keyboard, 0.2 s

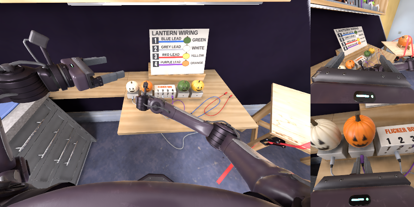R -58 517 488, -1 65 76, 100 -1 2, 11. L -151 189 326, 70 19 69, 70 3 -72, 110. Base. Camera 567, 0 76 65, 100 0 0

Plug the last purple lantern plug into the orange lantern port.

R> w6 x11
